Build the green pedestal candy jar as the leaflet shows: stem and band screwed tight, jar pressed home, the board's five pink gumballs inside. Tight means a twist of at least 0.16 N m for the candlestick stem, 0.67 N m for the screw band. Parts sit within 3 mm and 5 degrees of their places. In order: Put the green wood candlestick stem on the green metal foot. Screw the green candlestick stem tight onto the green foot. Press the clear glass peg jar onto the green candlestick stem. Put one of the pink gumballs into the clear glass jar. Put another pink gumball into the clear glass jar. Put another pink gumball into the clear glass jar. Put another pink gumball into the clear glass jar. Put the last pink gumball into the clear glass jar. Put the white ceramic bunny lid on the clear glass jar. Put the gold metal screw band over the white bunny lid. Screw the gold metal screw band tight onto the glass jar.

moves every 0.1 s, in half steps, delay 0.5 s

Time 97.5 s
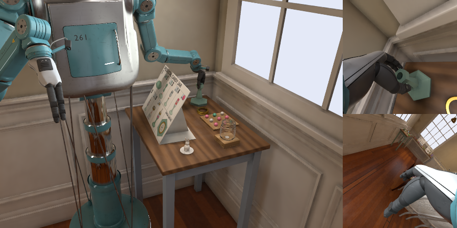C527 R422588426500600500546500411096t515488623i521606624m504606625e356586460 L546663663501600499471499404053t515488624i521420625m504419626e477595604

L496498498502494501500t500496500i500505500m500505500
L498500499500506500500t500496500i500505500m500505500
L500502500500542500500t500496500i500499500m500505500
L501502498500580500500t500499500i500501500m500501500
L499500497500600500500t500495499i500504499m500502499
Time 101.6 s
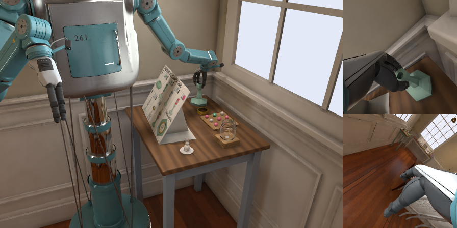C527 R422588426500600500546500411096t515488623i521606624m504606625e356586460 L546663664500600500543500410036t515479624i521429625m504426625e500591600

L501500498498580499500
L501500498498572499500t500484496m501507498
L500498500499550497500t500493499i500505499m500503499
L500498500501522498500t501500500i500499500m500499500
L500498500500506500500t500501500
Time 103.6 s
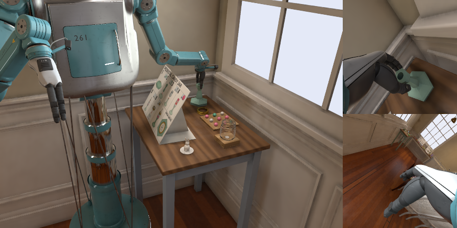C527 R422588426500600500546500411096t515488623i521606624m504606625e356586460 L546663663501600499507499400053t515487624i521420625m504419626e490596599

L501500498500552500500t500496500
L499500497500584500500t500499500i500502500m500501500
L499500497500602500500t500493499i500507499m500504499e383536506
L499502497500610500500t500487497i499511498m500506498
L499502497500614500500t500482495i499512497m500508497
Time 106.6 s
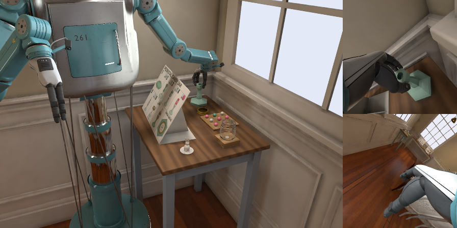C527 R422588426500600500546500411096t515488623i521606624m504606625e356586460 L546663664501600500555499417045t515483624i521424626m504423626e505588600

L499500497500596500500t501485496i499512497m501507498
L501500498500596500500t501483496i499514497
L499500497498596499500t500483496i500515496m500508498
L499500497499596497500i500514497m500507499
L499500497499578497500t500490498i500508498m500504499
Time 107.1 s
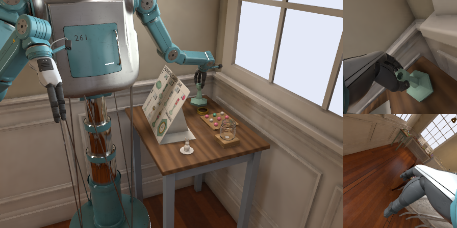C527 R422588426500600500546500411096t515488623i521606624m504606625e356586460 L546663664500600500533500405038t515480625i521427626m504426625e494595599

L498498499498542499500t501499500i499500500m500500499
L500500500498514499500t501501500i500499500m500499500
Lt500502500i500499500m500498500
L500500500498482499500t500502500i500498500m500498500
L502500501498442499500t500503500i500498500m500497500
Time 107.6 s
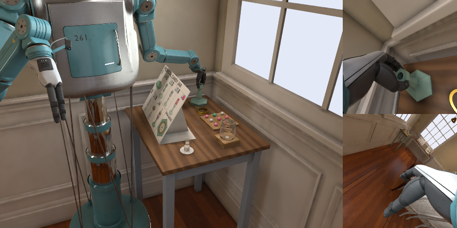C527 R422588426500600500546500411096t515488623i521606624m504606625e356586460 L546663663499600501440500420035t515479624i521428625m504428625e471593608

L502500501500410500500t500506500i500493500m500494500
L501500503501394503500i500494500m500494500e580530440
L499500502502402501500t500495500i500506500m500499500
L499498502502440501500t500494500i500505500m499500500
L499498502502476501500i500505500m500500501
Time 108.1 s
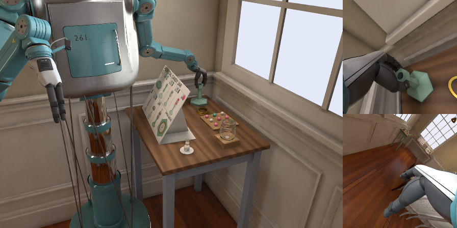C527 R422588426500600500546500411096t515488623i521606624m504606625e356586460 L546663663500600500429500430040t516481624i521426626m504426625e469591612

Lt500496500i500500499m500499500
Lt500496500i500505499m500502500
Lt500490498i500510498m500505499
Lt501484496i500514497m500507498
Lt501484496
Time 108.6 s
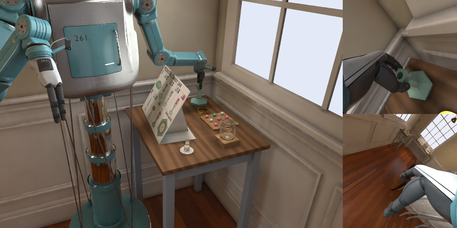C527 R422588426500600500546500411096t515488623i521606624m504606625e356586460 L546663663501600499497499400044t516481624i521425626m504421625e485597599

Lt501483496i499514497m500504499
L497500501500510500500t501477494i499518496m500505499
L497504501500542500500t503465487i498526492m500509498
L497508501499570502500t503464486i498526492m501509498
L496512500499582502500t504462485i498525492m501511497
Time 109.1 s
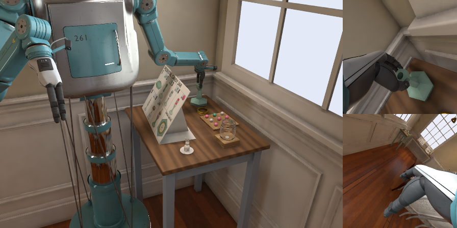C527 R422588426500600500546500411096t515488623i521606624m504606625e356586460 L546663663500600500500500400038t516478624i522426625m504424625e486597599

L495512502500580500500
L494510504500560500500t503463485
L496510504500542500500
L496510503498534499500
L496510504498532499500
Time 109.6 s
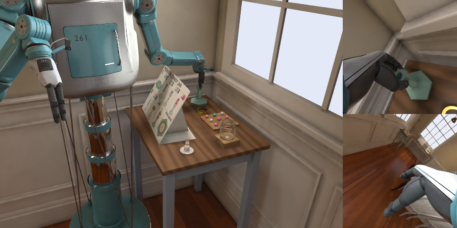C527 R422588426500600500546500411096t515488623i521606624m504606625e356586460 L546663663500600500473500404032t516476624i521430625m503427624e479597602

L497510505499534502500
L498510504501532503500t498463485
L498510504500522500500
L498510504500514500500t495463485
L498508504500512500500
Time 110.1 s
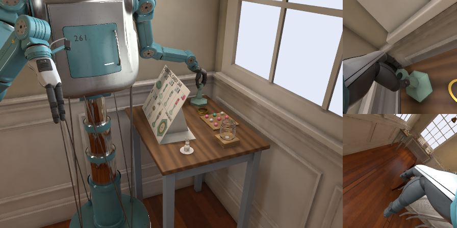C527 R422588426500600500546500411096t515488623i521606624m504606625e356586460 L546663663501600500429500430032t519476624i521430625m503428624e469591612

L498508504500514500500
L498508504500514500500t494463485
L497508505502512501500
L498508504502512501500t493463485
L501502503500500500500
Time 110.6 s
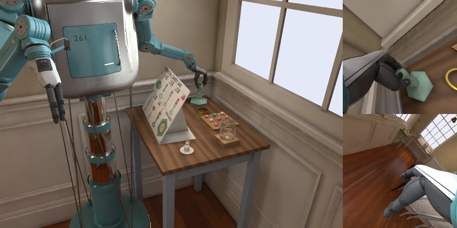C527 R422588426500600500546500411096t515488623i521606624m504606625e356586460 L546663663500600500415500447031t522476624i520430625m503429624e468585619

Lt492463485
hold
hold
Lt492463484m502509497
hold
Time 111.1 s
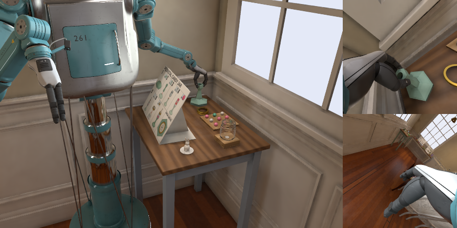C527 R422588426500600500546500411096t515488623i521606624m504606625e356586460 L546663663500600500410500456031t521476624i520430625m503429624e468583621

L501504503500506500500
L501506503500514500500
L501508503500520500500
L500508504502522501500
L500508504502522501500
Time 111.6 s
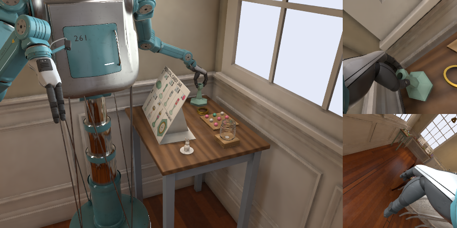C527 R422588426500600500546500411096t515488623i521606624m504606625e356586460 L546663662500600499412500453031t519476624i521430625m503429624e468583621

L500508504500522500500t495463485i500522493m502512497
L500508504500516500500
L501502503500500500500
hold
hold
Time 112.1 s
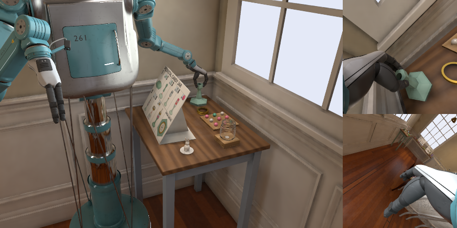C527 R422588426500600500546500411096t515488623i521606624m504606625e356586460 L545663662500600499408500462032t516476624i521432625m504427624e469581623

hold
hold
Lt497465486i498519493
L503502499t496482495i499509497m501506498
Lt500501500i500500501m500500501
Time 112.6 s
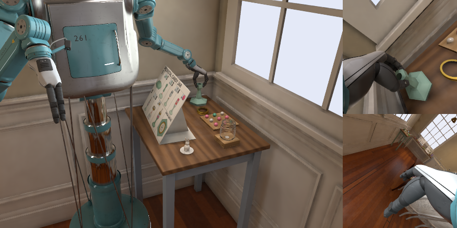C527 R422588426500600500546500411096t515488623i521606624m504606625e356586460 L545663663500600499405500468031t517476624i523433625m504427624e470580624

L503500499i500499500m500499500
Lt500501500i500498500m500498500
Lt499501500m500498500
Lt499502500i500497500m500497500
Lt499510500i500490500m500491500
Lt498511500i499489500m500492500
Lt499507500m500495500
Lt499502500m500501500
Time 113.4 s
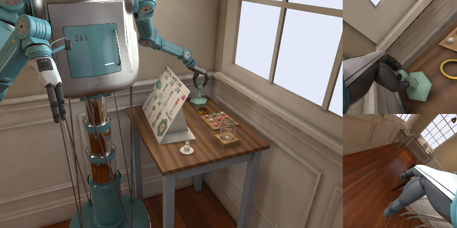C527 R422588426500600500546500411096t515488623i521606624m504606625e356586460 L545663663500600499405500469036t517479624i523431625m504425625e470580624

L500498500t500501500i499497500m500500501
L500482500t500506500i499492500m500494500
L501466498t500512500i500487500m500488500
L504462484500498500500t500513500i500487500m500488500
L507470463500494500500
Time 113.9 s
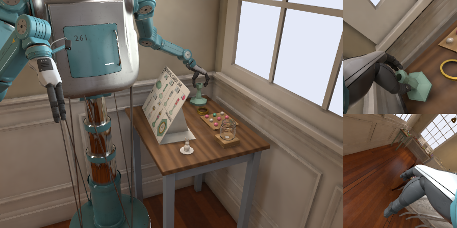C527 R422588426500600500546500411096t515488623i521606624m504606625e356586460 L546663663500600499405500469055t515489624i522420625m504416625e470580624

L514482433500490500500i500496500
L518492411498488499500
L522496399498488499500
L521498396500486500500
L521498396502486501500
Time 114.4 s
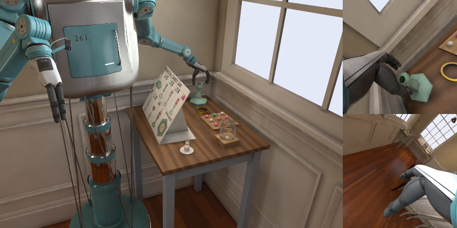C527 R422588426500600500546500411096t515488623i521606624m504606625e356586460 L546657661500600499405500469076t515498624i521408625m504407625e466578625

L522500399500486500500
L522502399500486500500
L521502396500486500500
L522504395499486502500
L521504396499486502500
